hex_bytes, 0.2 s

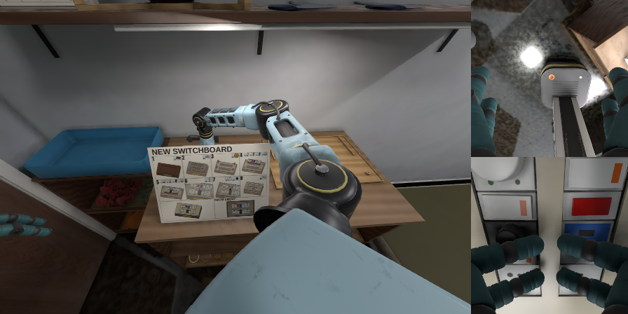R -130 569 558, 0 100 0, -6 0 100, 10, tips 19 -12 106, 19 14 109, -19 14 109, -19 -13 108. L -464 353 76, 0 100 0, 58 0 81, 112, tips 19 66 131, 19 -66 131, -19 -66 131, -19 66 131. Base. Head -54 46. Camera 624, 0 72 70, 100 0 0

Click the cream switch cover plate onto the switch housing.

80180B80681280B806D3F8007F47FD80081D80180080F8008007E6800800800800800800800000800800800800800800800800800800800800800800800800800
